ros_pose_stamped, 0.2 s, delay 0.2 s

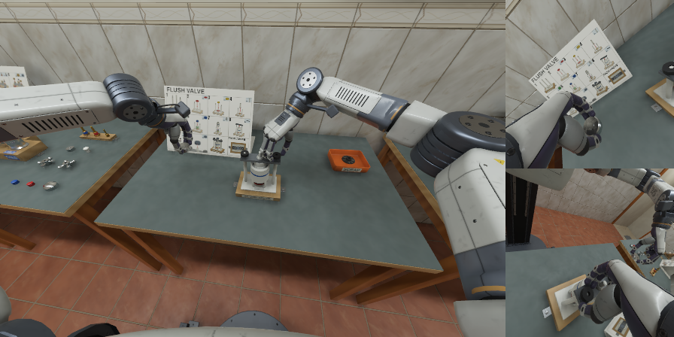R 563 -51 179, 0 0 -100, -52 85 0, 34, tips 15 22 124, 24 72 125, 6 71 126, -10 40 66, -21 39 59. L 567 256 202, 0 0 -100, -100 8 0, 34, tips 16 -22 124, 24 -70 126, 7 -71 126, -10 -43 56, -22 -42 51. Base. Head 3 45. Camera 132 4 539, 71 4 -70, 6 -100 0
right_pose: {position: {x: 0.5631, y: -0.0513, z: 0.1793}, orientation: {x: -0.273, y: 0.962, z: 0.001, w: 0.001}}
right_gripper: {position: 0.0343}
right_thumb: {thumb_x: 0.0150, thumb_y: 0.0223, thumb_z: 0.1243}
right_index: {index_x: 0.0242, index_y: 0.0718, index_z: 0.1254}
right_middle: {middle_x: 0.0063, middle_y: 0.0713, middle_z: 0.1255}
right_ring: {ring_x: -0.0098, ring_y: 0.0400, ring_z: 0.0659}
right_little: {little_x: -0.0210, little_y: 0.0387, little_z: 0.0592}
left_pose: {position: {x: 0.5670, y: 0.2556, z: 0.2015}, orientation: {x: 0.680, y: -0.734, z: -0.002, w: 0.000}}
left_gripper: {position: 0.0340}
left_thumb: {thumb_x: 0.0156, thumb_y: -0.0216, thumb_z: 0.1242}
left_index: {index_x: 0.0236, index_y: -0.0697, index_z: 0.1255}
left_middle: {middle_x: 0.0071, middle_y: -0.0714, middle_z: 0.1256}
left_ring: {ring_x: -0.0103, ring_y: -0.0433, ring_z: 0.0560}
left_little: {little_x: -0.0219, little_y: -0.0419, little_z: 0.0514}
base: {forward: 0.0000, left: 0.0000, turn_left: 0.000}
head: {pan: 0.056, tilt: 0.781}

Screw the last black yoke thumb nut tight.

right_pose: {position: {x: 0.5633, y: -0.0506, z: 0.1791}, orientation: {x: -0.616, y: 0.788, z: -0.003, w: -0.001}}
right_gripper: {position: 0.0226}
right_thumb: {thumb_x: 0.0150, thumb_y: 0.0283, thumb_z: 0.1243}
right_index: {index_x: 0.0240, index_y: 0.0657, index_z: 0.1254}
right_middle: {middle_x: 0.0063, middle_y: 0.0643, middle_z: 0.1256}
right_ring: {ring_x: -0.0098, ring_y: 0.0401, ring_z: 0.0661}
right_little: {little_x: -0.0216, little_y: 0.0389, little_z: 0.0583}
left_pose: {position: {x: 0.5666, y: 0.2559, z: 0.2021}, orientation: {x: 0.679, y: -0.734, z: -0.002, w: 0.001}}
left_gripper: {position: 0.0189}
left_thumb: {thumb_x: 0.0164, thumb_y: -0.0296, thumb_z: 0.1230}
left_index: {index_x: 0.0223, index_y: -0.0665, index_z: 0.1251}
left_middle: {middle_x: 0.0071, middle_y: -0.0671, middle_z: 0.1245}
left_ring: {ring_x: -0.0106, ring_y: -0.0428, ring_z: 0.0565}
left_little: {little_x: -0.0212, little_y: -0.0410, little_z: 0.0521}
head: {pan: 0.054, tilt: 0.781}
